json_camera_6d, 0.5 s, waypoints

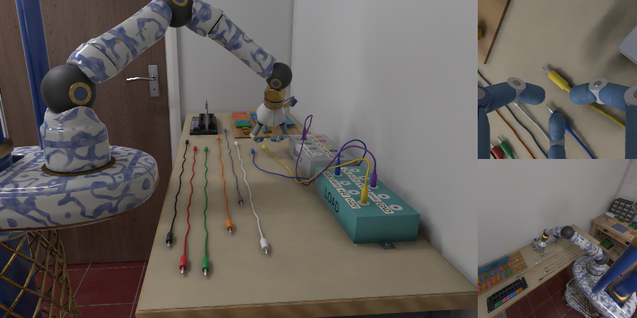R 90 -69 1245, -8 64 76, 13 77 -63, 29, tips 0 -22 133, 19 11 133, -20 11 133. Base. Camera 1215, 0 -95 -31
{"arm": {"position": [0.090, -0.069, 1.245], "rotation": [0.988, -0.045, 0.146, 0.127, 0.768, -0.628], "gripper": 0.029, "thumb": [0.000, -0.022, 0.133], "index": [0.019, 0.011, 0.133], "middle": [-0.020, 0.011, 0.133]}, "base": [0.000, 0.000, 0.000]}

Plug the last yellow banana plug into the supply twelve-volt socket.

{"arm": {"position": [0.089, -0.038, 1.281], "rotation": [0.989, -0.042, 0.138, 0.120, 0.773, -0.623], "gripper": 0.029, "thumb": [0.000, -0.021, 0.133], "index": [0.018, 0.011, 0.133], "middle": [-0.018, 0.010, 0.133]}, "base": [0.000, 0.000, 0.000]}
